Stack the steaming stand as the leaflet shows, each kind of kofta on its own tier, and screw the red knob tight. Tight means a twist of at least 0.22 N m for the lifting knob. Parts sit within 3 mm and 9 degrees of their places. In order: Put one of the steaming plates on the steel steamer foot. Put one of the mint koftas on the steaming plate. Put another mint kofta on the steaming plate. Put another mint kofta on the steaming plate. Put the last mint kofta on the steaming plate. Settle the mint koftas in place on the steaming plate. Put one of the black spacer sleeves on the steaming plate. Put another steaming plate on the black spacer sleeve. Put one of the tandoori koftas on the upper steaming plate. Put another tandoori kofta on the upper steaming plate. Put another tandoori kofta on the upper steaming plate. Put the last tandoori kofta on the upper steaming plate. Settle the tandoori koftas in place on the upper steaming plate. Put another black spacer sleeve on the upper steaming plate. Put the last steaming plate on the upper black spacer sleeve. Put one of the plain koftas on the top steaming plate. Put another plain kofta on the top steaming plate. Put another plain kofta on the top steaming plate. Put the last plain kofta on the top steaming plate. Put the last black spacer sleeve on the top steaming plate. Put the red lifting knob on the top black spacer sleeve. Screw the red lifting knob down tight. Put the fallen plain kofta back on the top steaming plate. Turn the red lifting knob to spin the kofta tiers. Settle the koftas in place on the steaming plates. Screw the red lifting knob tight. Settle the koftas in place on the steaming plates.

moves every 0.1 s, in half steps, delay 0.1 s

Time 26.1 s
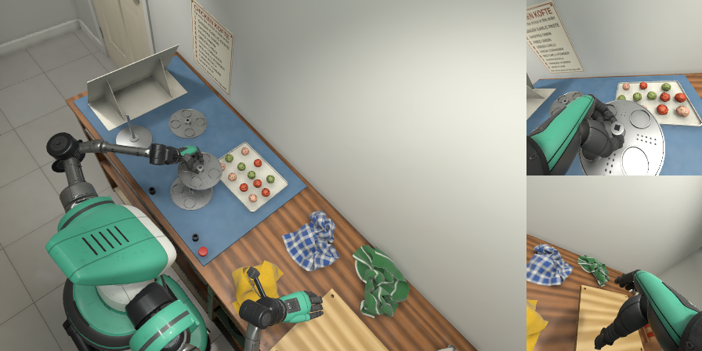C559 R555761301523597507593476528096t515488623i521606624m504606625r487607622l472604602e513769220 L470799436540590484463500407012t515472624i515435625m507455562r490459556l478459551e357772424

L388456568500508500500
L388456571
L390458573501500501500
L390458573501496501500
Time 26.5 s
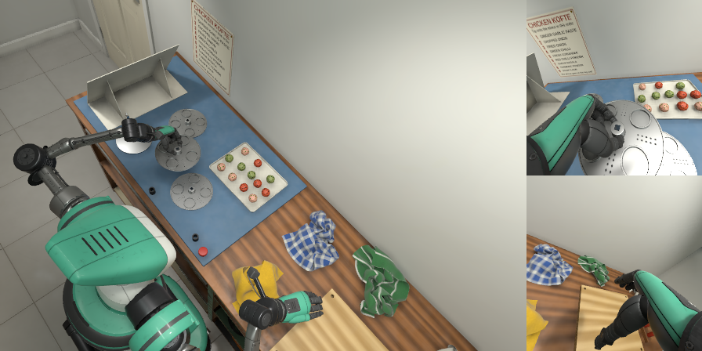C559 R555761300523597507593476528096t515488623i521606624m504606625r487607622l472604602e513769220 L447790450539590482458500409012t515472624i515435625m507455562r490457556l478458551e339769409

L390460573500494500500e472506463
L389462575500490500500
L389470578500488500500
L388478580500486500500
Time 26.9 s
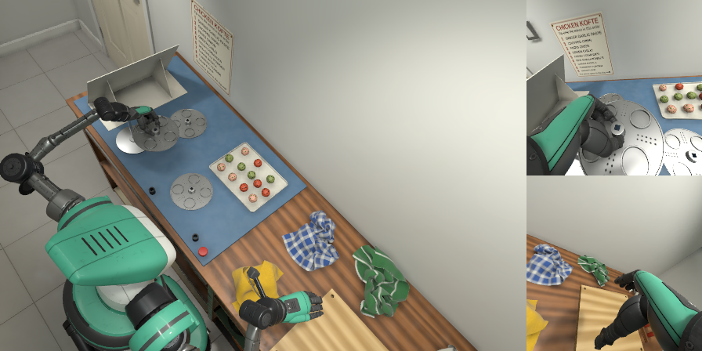C559 R555761300523597507593476528096t515488623i521606624m504606625r487607622l472604602e513769220 L425782465540590484462500408012t515472624i515435625m507455562r490457556l478458551e333770401

L392486576500486500500
L398496567500484500500
L417504555501484501500
L441510537501488501500e499506499
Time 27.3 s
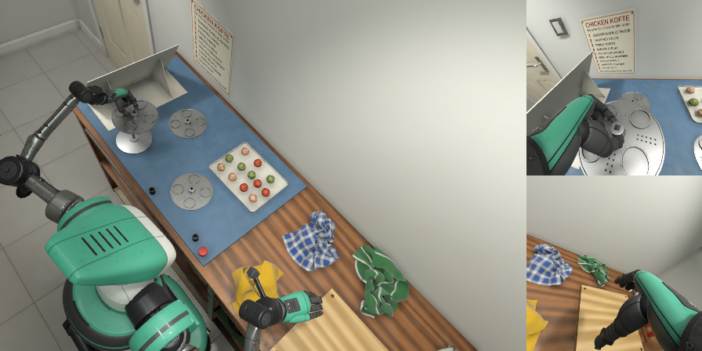C559 R555761301523597507593476528096t515488623i521606624m504606625r487607622l472604602e512769220 L403780480542590487471500404012t515472624i515435625m507455562r490457556l478458551e332769398

L467510521501492501500
L486504508
hold
hold
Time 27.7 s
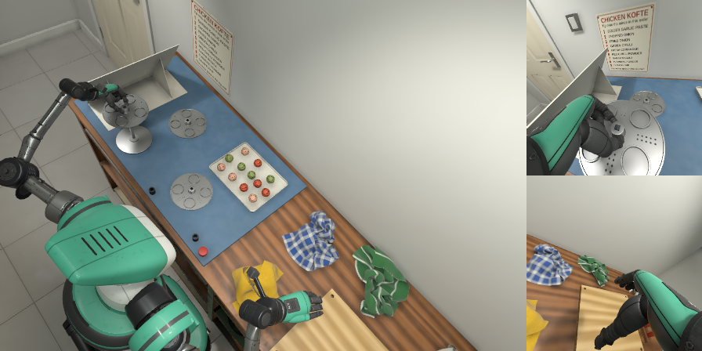C559 R555761301523597507593476528096t515488623i521606624m504606625r487607622l472604602e512769220 L395782486542590490477500403012t515472624i515435625m507455562r490457556l478458551e331770397

hold
hold
L501500499
L501502499
L499504499500502500500
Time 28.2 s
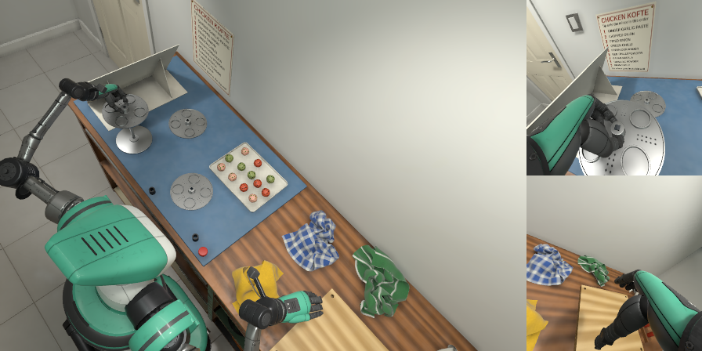C559 R555761301523597507593476528096t515488623i521606624m504606625r487607622l472604602e513769220 L395781486542590491477500403012t515472624i515435625m507455562r490457556l478458551e331770397

L499506499
L499506499
L501508499
L501508499499500499500
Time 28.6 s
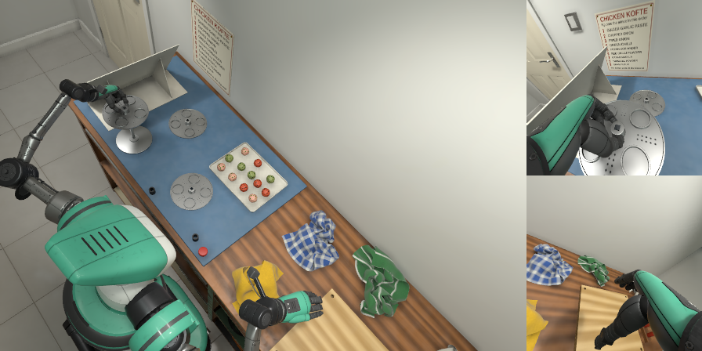C559 R555761301523597507593476528096t515488623i521606624m504606625r487607622l472604602e513769220 L395783486541591490476500403012t515472624i515435625m507455562r490457556l478458551e331770397

L500510500
L500508500
L500508500
L500508500
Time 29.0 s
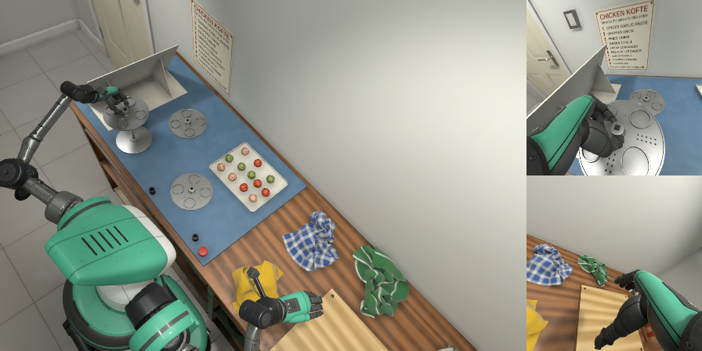C559 R555761301523597507593476528096t515488623i521606624m504606625r487607622l472604602e513769220 L395785486542590490476500403012t515472624i515435625m507455562r490457556l478458551e330770396

L500510500
L500510500
L499510499
L499508499
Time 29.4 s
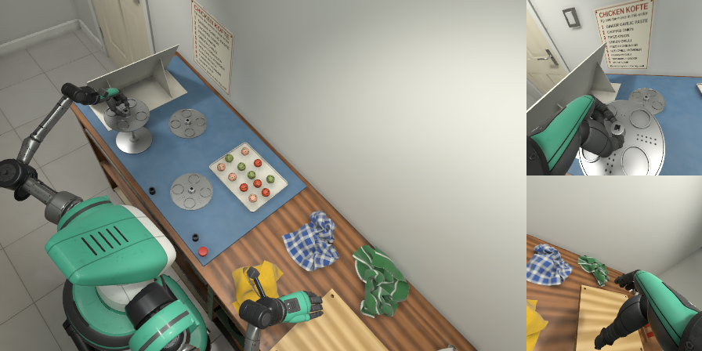C559 R555761300523597507593476528096t515488623i521606624m504606625r487607622l472604602e513769220 L395787486542590490476500403012t515472624i515435625m507455562r490457556l478458551e330770396

L500508500
L501510499
L500510500
L500508500
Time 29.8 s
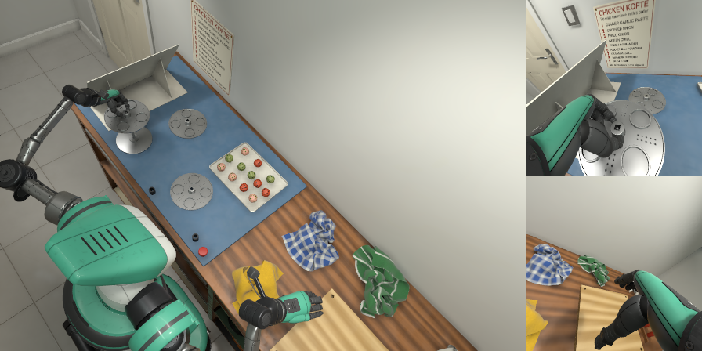C559 R555761301523597507593476528096t515488623i521606624m504606625r487607622l472604602e513769220 L395789486542590490476500403012t515472624i515435625m507455562r490457556l478458551e330771395

hold
hold
hold
L500518497
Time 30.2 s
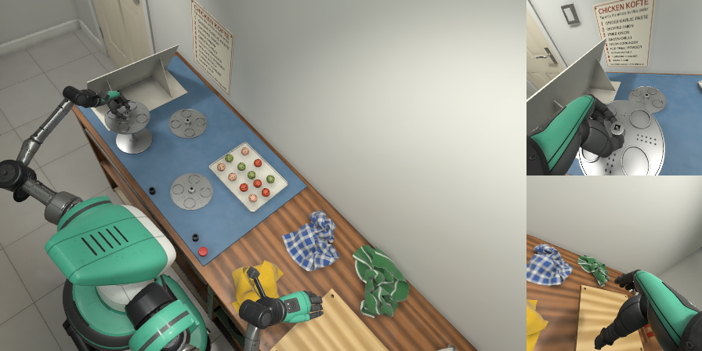C559 R555761300523597507593476528096t515488623i521606624m504606625r487607622l472604602e513769220 L395791486542590490476500403012t515472624i515435625m507455562r490457556l478458551e330771395

L500540497
L499564499500498500500
L500574500500496500500
L500580500500494500500
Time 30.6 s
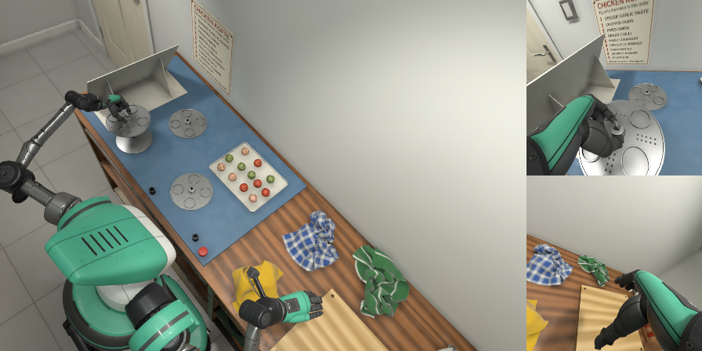C559 R555761301523597507593476528096t515488623i521606624m504606625r487607622l472604602e512769220 L394798486542590490477500403012t515471624i515435625m507455562r490457556l478458551e329771393

L500578500500494500500
L500568500
L500556500500494500500e497506494
L500534500500488500500
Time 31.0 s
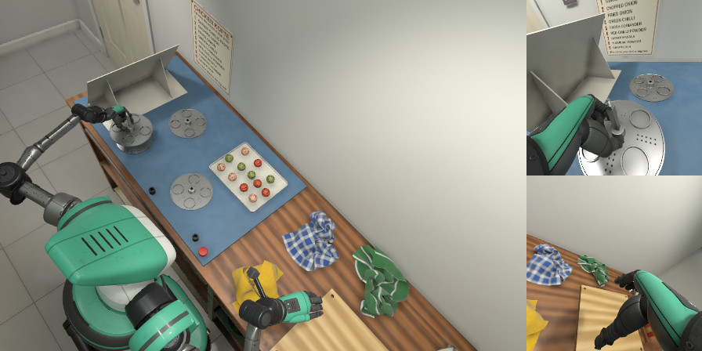C559 R555761300523597507593476528096t515488623i521606624m504606625r487607622l472604602e513769220 L394814486542590491480500402012t515472624i515435625m507455562r490457556l478458551e328771391

L500514497500484500500
L500500497500482500500
L501498499500484500500
hold
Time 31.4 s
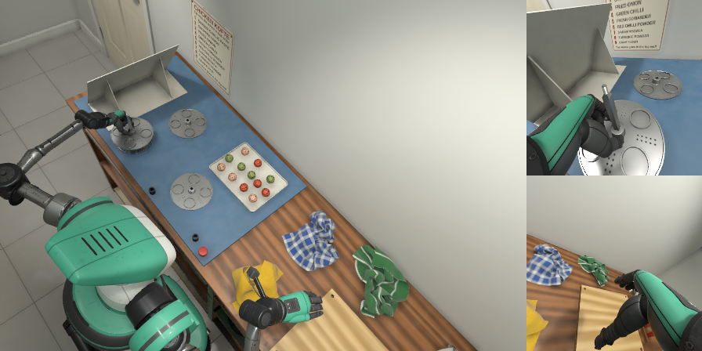C559 R555761300523597507593476528096t515488623i521606624m504606625r487607622l472604602e513769220 L394818485543590495489500401012t514472624i515435625m507455562r490457556l478458551e328770390

hold
hold
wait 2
L500500500500508500500
L501502501500516500500
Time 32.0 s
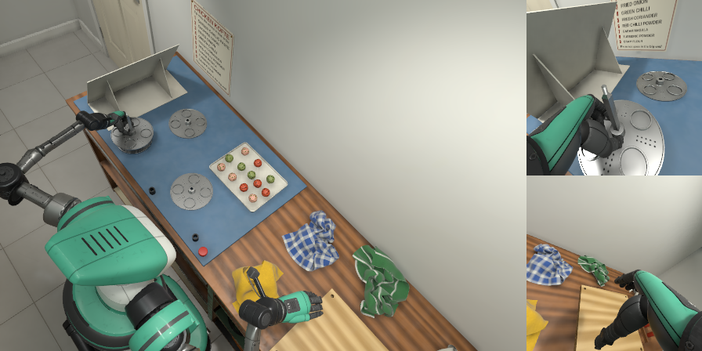C559 R555761300523597507593476528096t515488623i521606624m504606625r487607622l472604602e513769220 L394818485543590497493500400012t514472624i515435625m507455562r490457556l478458551e327770390

L501506501500518500500
L501510501501514499500
L500518500501512499500
L500526500500510500500
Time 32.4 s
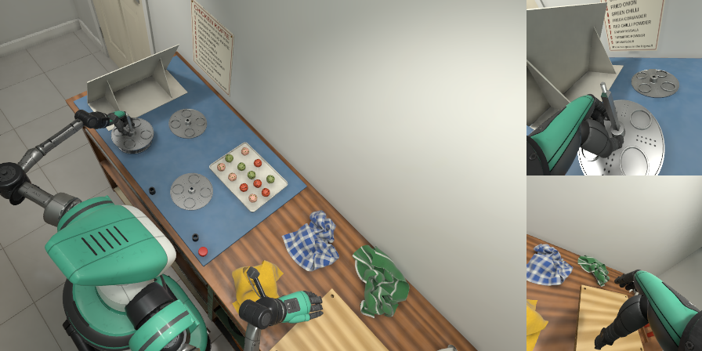C559 R555761300523597507593476528096t515488623i521606624m504606625r487607622l472604602e513769220 L394820486543590492483500402012t514472624i515435625m507455562r490457556l478458551e328771391

L500528500
L501524501500502500500t503486496i502514496
L500514500t501495499i501505499
L500506500t499500500i500499500
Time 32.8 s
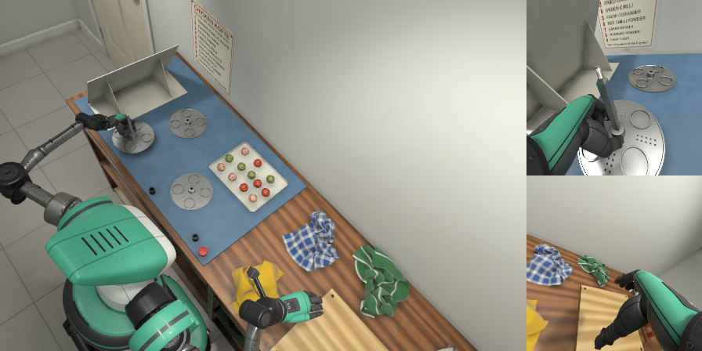C559 R555761301523597507593476528096t515488623i521606624m504606625r487607622l472604602e513769220 L394825485542590490478500402012t514472624i515435625m507455562r490457556l478458551e328772392

Lt499501500i500498500
Lt500501500i500498500
L500500500t500502500i500498500
Lt501505500i500495500m500501502r500501501l500501501
Lt501505500m500501506r500501502l500501504
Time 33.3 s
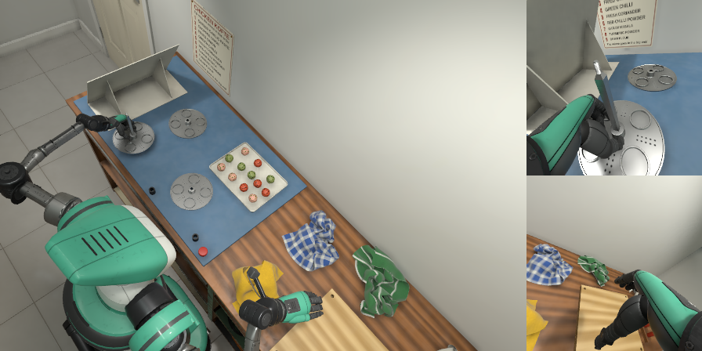C559 R555761300523597507593476528096t515488623i521606624m504606625r487607622l472604602e513769220 L394826486542590491478500402016t514474624i515432625m507455562r490457556l478458551e328772392

Lr500502506l500501503
L500496500m500500506r500501504l501501505
L497478500m499500506l501501504
L494456500501498501500r500502503l501501504
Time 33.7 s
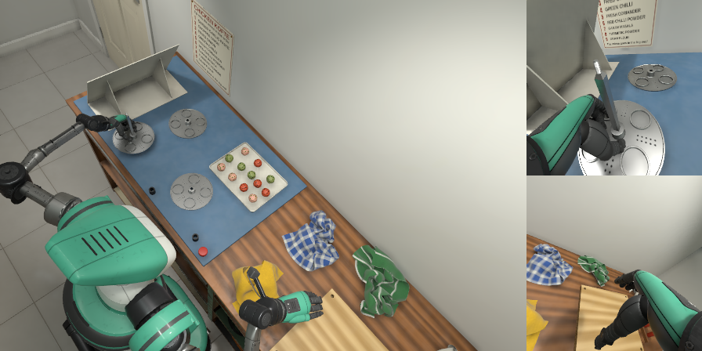C559 R555761300523597507593476528096t515488623i521606624m504606625r487607622l472604602e513769220 L394826486542590491478500402022t514479624i515427625m507456569r490459560l478460555e328772392

L487424501501494501500r500502503
L482396501500490503500m500500502r500501503e496494490
L477376502500488503500r500500502l500500501
L480368500500486503500t500503500i500497500
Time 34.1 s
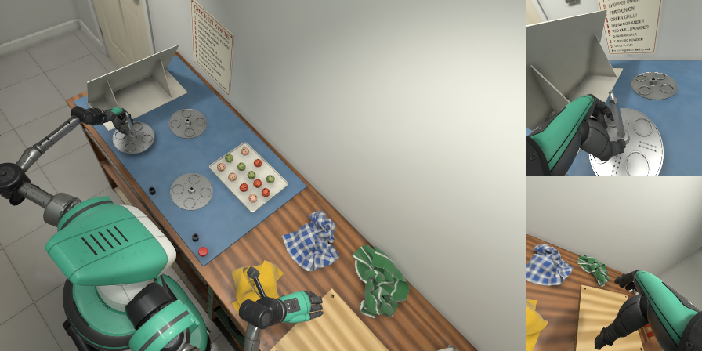C559 R555761300523597507593476528096t515488623i521606624m504606625r487607622l472604602e513769220 L392812486542591493482501402023t515479624i515427625m506456573r490461564l479461559e328771390

L490372496500488506500t500507500i500493500r500499501
L509382489500492506500r500499501
L537410478500502508500r500499501
L564440469501510510500
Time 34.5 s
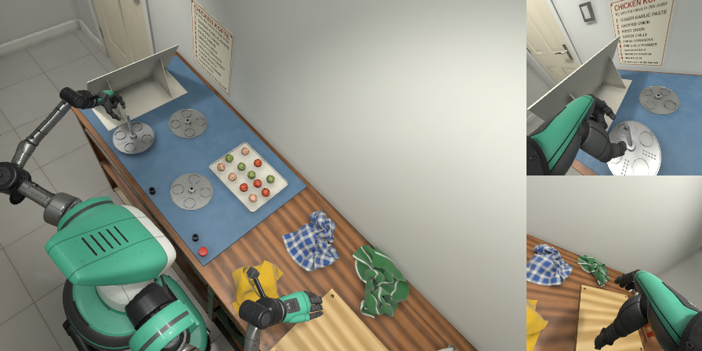C559 R555761300523597507593476528096t515488623i521606624m504606625r487607622l472604602e513769220 L390787486540592497490501401031t514485624i515421625m506456574r490460565l478461559e328768392

L597474460501518513500e523500544
L618498456501524513500
L631516458503526514500
L631528460504524513500
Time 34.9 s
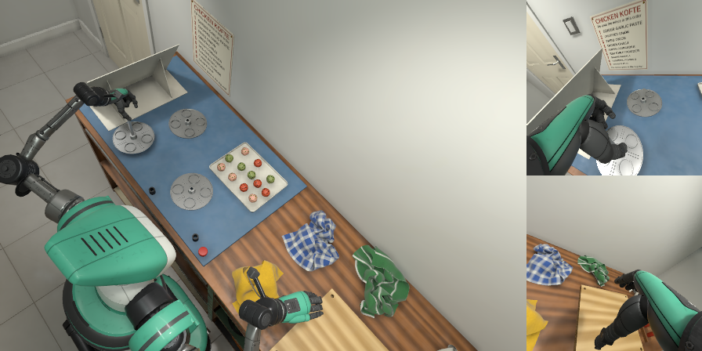C559 R555761300523597507593476528096t515488623i521606624m504606625r487607622l472604602e512769220 L408779478532595494480500402033t514486624i515420625m506456574r490460566l478461559e333767400

L631532466504520513500
L632532470505518514500
L635532476505514514500
L636532480505508514500
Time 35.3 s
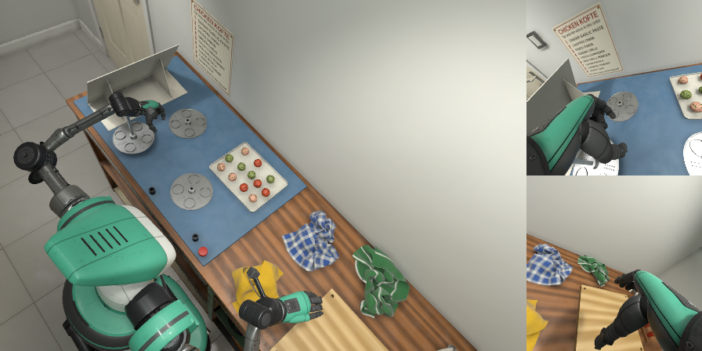C559 R555761300523597507593476528096t515488623i521606624m504606625r487607622l472604602e512769220 L434785471521597492465500406033t514486624i515420625m506456574r490460566l478461559e344768414

L635536484507502513500
L633538483507498513500
L632542482505494511500e628524549
L629546479504492510500
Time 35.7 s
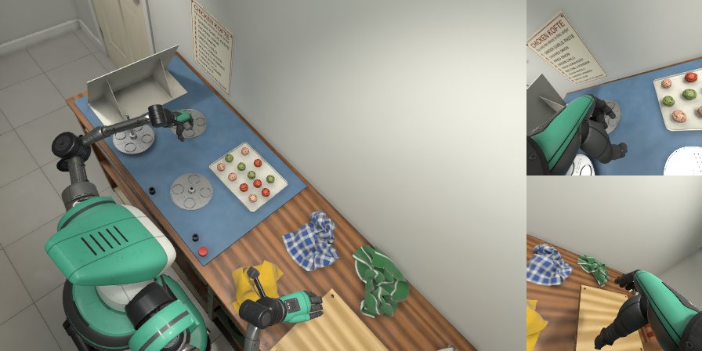C559 R555761301523597507593476528096t515488623i521606624m504606625r487607622l472604602e512769220 L461793468511599495462500407033t514486624i515420625m506456574r490460566l478461559e367775429

L628552477505492509500
L625556474504490507500
L622558471504488507500
L621558470503488506500
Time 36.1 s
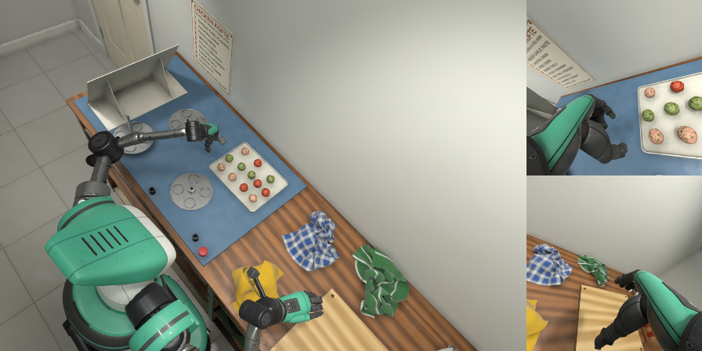C559 R555761300523597507593476528096t515488623i521606624m504606625r487607622l472604602e513769220 L486803463504600498467500405033t514486624i515420625m506456574r490460566l478461559e394779435

L611558471501490504500e614510480
L597552474503490503500
L573538480
L547528485501494501500
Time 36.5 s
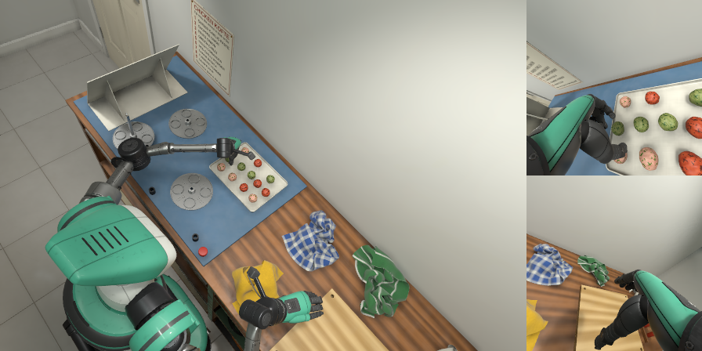C559 R556762300523597507593476528096t515488623i521606624m504606625r487607622l472604602e513769220 L509815457500600499475499403033t514486624i515420625m506456574r490460566l478461559e417781431

L523514495
hold
L499500501
hold
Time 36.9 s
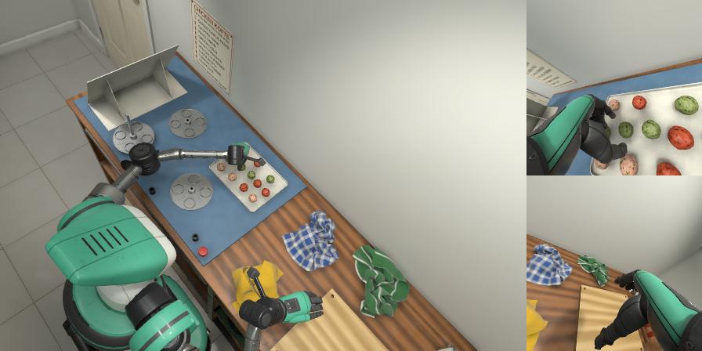C559 R556761300523597507593476528096t515488623i521606624m504606625r487607622l472604602e513769220 L515818455499600500477500403033t514486624i515420625m506456574r490460566l478461559e425782428

hold
hold
L504506507
L505514514500500497500
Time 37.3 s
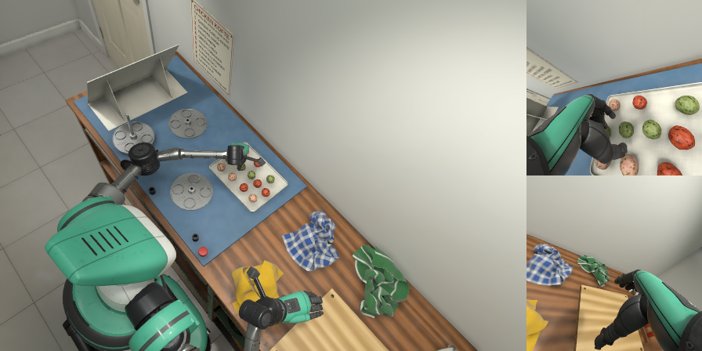C559 R555761300523597507593476528096t515488623i521606624m504606625r487607622l472604602e513769220 L515818455500600500477500403033t514486624i515420625m506456574r490460566l478461559e424782428

L505530511
L501540504t501496500i500503500
L500542500t501494500i500505500
L500532500i500505500
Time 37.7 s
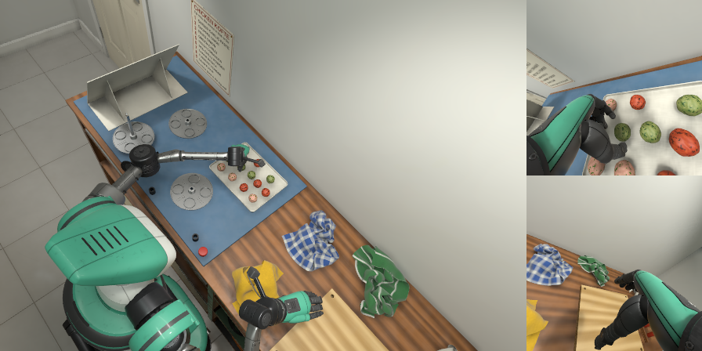C559 R555761300523597507593476528096t515488623i521606624m504606625r487607622l472604602e513769220 L516825457501600500477500403031t515484624i515421625m506456574r490460566l478461559e424785428

L500518500t500496500i500505500
L500508500t500496500i500505500
L500502500i500505500
Lt500496500i500505500
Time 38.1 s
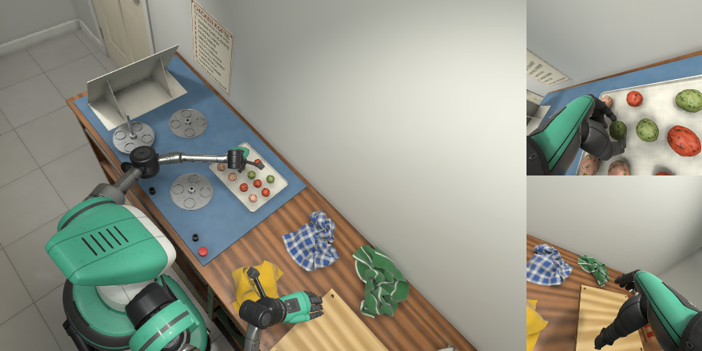C559 R555761300523597507593476528096t515488623i521606624m504606625r487607622l472604602e513769220 L516828457501600500477500403022t515479624i515427625m506456574r490460566l478461559e424787427

Lt500496500i500505500
Lt500496500i500505500
Lt500499500i500503500
Lt500495499i501507498m500500498r500500499l500500499
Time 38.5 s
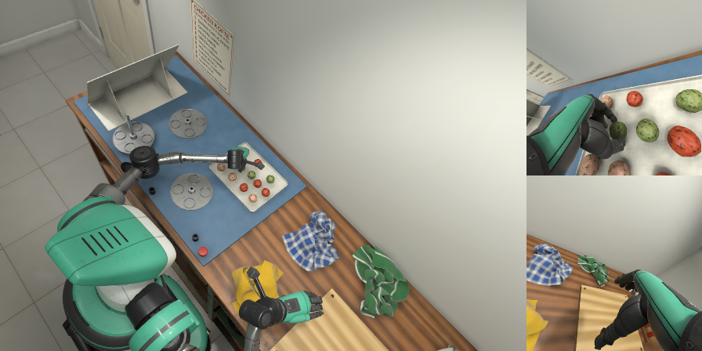C559 R555761300523597507593476528096t515488623i521606624m504606625r487607622l472604602e513769220 L516828457501600500477500403018t515476625i515430626m506456574r490460566l478461559e424787427

Lt500490498i501511497m500500497r500500497l501500497
Lm500500497
Lt501488498i501510498m500500497r500500497
L496490501m500500497r500500497l501499498
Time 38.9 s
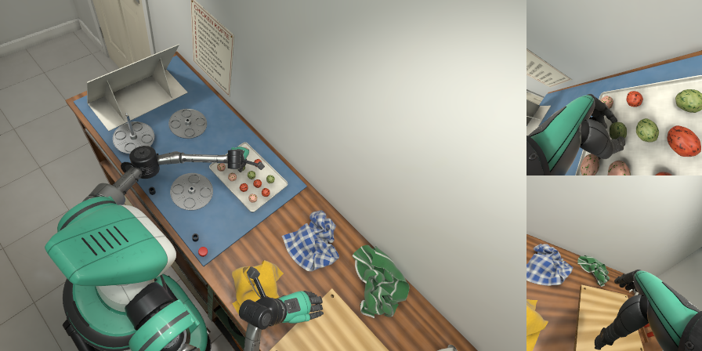C559 R555761300523597507593476528096t515488623i521606624m504606625r487607622l472604602e513769220 L516828457501600500477500403016t515476624i515433625m506456571r490460563l479461557e424787427

L490470504500502500500m500500497l501500498
L467448515500506500500t500489497i501511497m500500497r500500497l500500498
L434436527500514500500t500493498i501507498m500500497r500500497l500500498e431474530
L402440542500518500500t500496499i500505499m500500497l500500498e395472535
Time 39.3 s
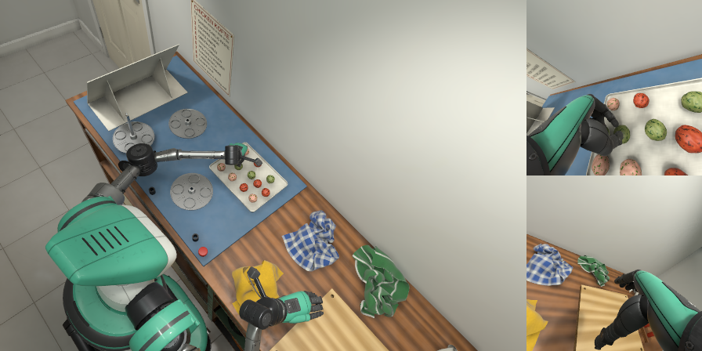C559 R556762300523597507593476528096t515488623i521606624m504606625r487607622l472604602e513769220 L512822459501600500475500403000t516465622i516442623m506456567r490460560l479461555e422785429

L501502499500500500500t499507503i498493503m500500508r500500507l500500505e504502499
Lt499503503i499496503
Lt499501502i499498502
Lt500495500i501504500l500500502
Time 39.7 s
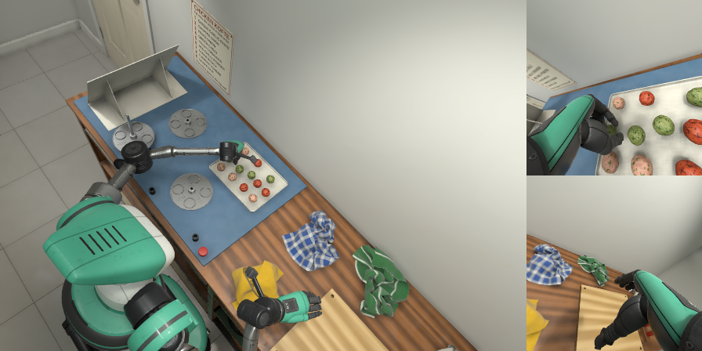C559 R555762300523597507593476528096t515488623i521606624m504606625r487607622l472604602e512769220 L510820460501600500473500404005t515468625i515439625m506457574r491460565l479461558e418784430

Lt500494500i501505500
Lt500494500i500505500
Lt500495500i500504500
Lt500495500i500505500
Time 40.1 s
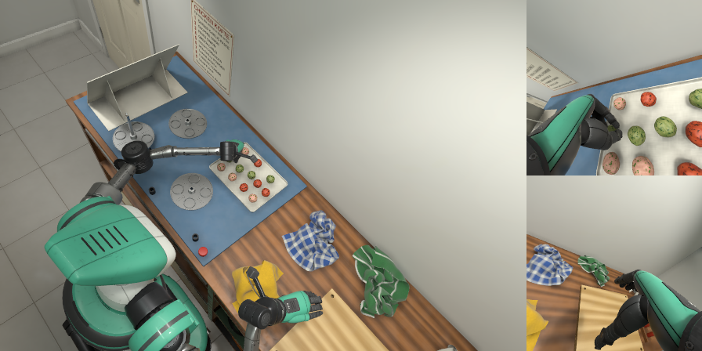C559 R555761301523597507593476528096t515488623i521606624m504606625r487607622l472604602e513769220 L510820460501600500473500404000t515461625i516445626m506456575r490460566l479461560e418784430

Lt500497499i500503499m500500499
Lt500492497i501508497m500500498r500500498l500500499
Lt501487496i502513495m500500497r500500497l500500497
Lt501493498i501505498m500500497l501500497
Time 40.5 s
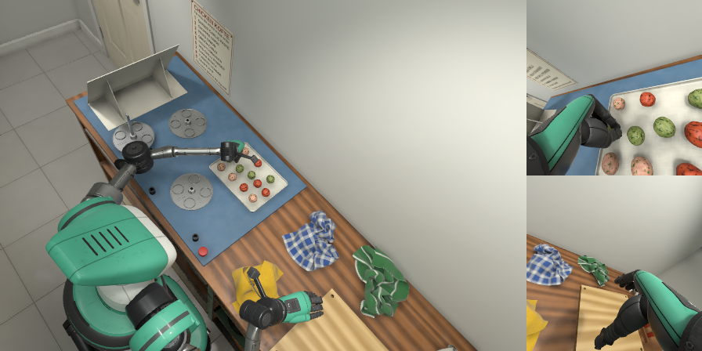C559 R556762300523597507593476528096t515488623i521606624m504606625r487607622l472604602e513769220 L510820459501600500473500404000t515460625i517449625m506456573r490460565l479461559e418784430

Lt500497499i500499500m500500497r500500498l500499498
Lm500500499r499499500l500500501
Lm500500502r499500501
Lt501496499m500500503r500500502l500501502
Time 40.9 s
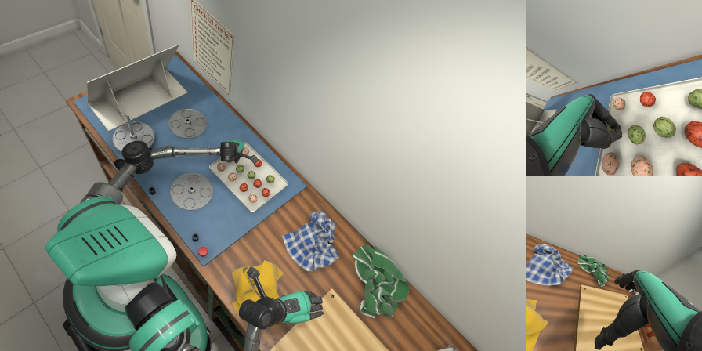C559 R556762300523597507593476528096t515488623i521606624m504606625r487607622l472604602e513769220 L510820459501600500473500404000t514461625i517450625m506456570r490460563l479460557e418784430

Lt501495499
Li500500501r500500501
Lm500500501r500500501
Lt501486496i502511496m500501500r500499500
L500498497500498500500t501485495i502514495m500500497r500500497l501499497
